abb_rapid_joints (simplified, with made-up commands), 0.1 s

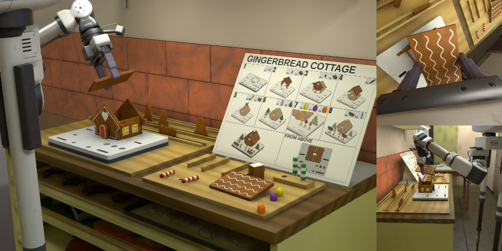R joints -72 87 62 112 54 99 -23, 622 39 1046, -10 -52 -85, -42 -75 51, 78. Torso joints 589. Base. Camera -681 -1102 1360, 80 54 -26, 55 -83 -2
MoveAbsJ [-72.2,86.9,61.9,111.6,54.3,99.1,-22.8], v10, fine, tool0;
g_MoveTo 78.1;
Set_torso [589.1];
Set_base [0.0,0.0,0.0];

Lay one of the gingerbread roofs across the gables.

MoveAbsJ [-75.9,86.2,64.0,105.4,51.7,100.5,-23.7], v300, fine, tool0;
g_MoveTo 69.8;
Set_torso [586.8];
Set_base [-0.1,-0.1,0.0];
